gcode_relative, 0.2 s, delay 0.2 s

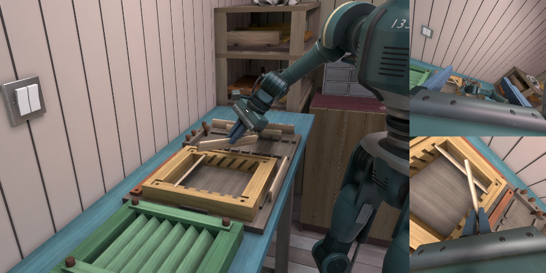R 432 -201 123, 53 -22 -82, 23 -89 39, 8. L 284 101 574, 60 -78 -18, -70 -62 35, 110. Base. Camera 713 720 529, -19 -90 -38, -97 22 -4

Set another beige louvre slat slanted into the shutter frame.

T1 G91 G1 X15.6 Y14.6 Z-0.4 A-3.4 B-0.8 C7.0 S0.0
